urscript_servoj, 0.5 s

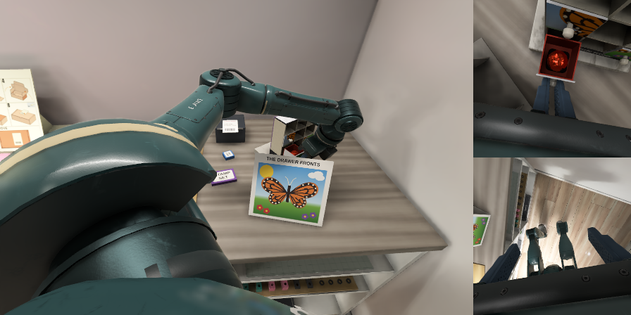R joints 127 31 -97 98 -57 98 -113, 403 -106 351, 0 0 -100, 0 -100 0, 110. L joints 86 47 -98 82 72 -92 127, 526 363 73, -1 36 -93, 100 1 0, 10. Torso joints 368. Base. Head 57 40. Camera 76 71 505, 42 64 -65, 84 -55 0
servoj([2.2204, 0.5407, -1.7004, 1.7040, -0.9926, 1.7051, -1.9729]) # right
rq_move(0) # right
servoj([1.5033, 0.8189, -1.7083, 1.4300, 1.2545, -1.6040, 2.2209]) # left
rq_move(233) # left
set_torso([0.368])
set_base([0.000, 0.000, 0.0000])
set_head([0.9882, 0.7049])

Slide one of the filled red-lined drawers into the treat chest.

servoj([1.5034, 0.8341, -1.7112, 1.4412, 1.2426, -1.5989, 2.2112]) # left
rq_move(255) # left
set_head([0.9871, 0.7048])
